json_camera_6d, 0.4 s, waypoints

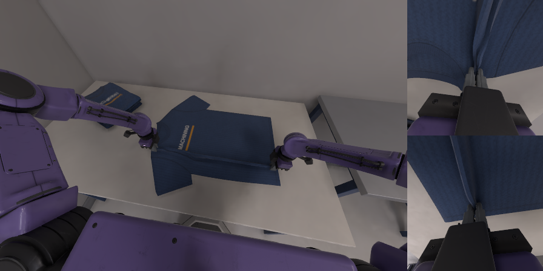R 341 154 688, 0 58 82, 15 -81 57, 8. L -262 68 749, 0 58 81, -16 80 -57, 8. Base. Head 9 54. Camera 1463, 0 -58 -81
{"right": {"position": [0.341, 0.154, 0.688], "rotation": [-0.988, -0.127, 0.087, 0.154, -0.806, 0.572], "gripper": 0.008}, "left": {"position": [-0.262, 0.068, 0.749], "rotation": [0.987, 0.134, -0.092, -0.163, 0.803, -0.573], "gripper": 0.008}, "base": [0.000, 0.000, 0.000], "head": [0.149, 0.949]}

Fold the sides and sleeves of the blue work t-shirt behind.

{"right": {"position": [0.342, 0.153, 0.687], "rotation": [-0.987, -0.127, 0.094, 0.158, -0.804, 0.573], "gripper": 0.008}, "left": {"position": [-0.264, 0.067, 0.748], "rotation": [0.987, 0.128, -0.092, -0.158, 0.803, -0.574], "gripper": 0.008}, "base": [0.000, 0.000, 0.001], "head": [0.149, 0.948]}
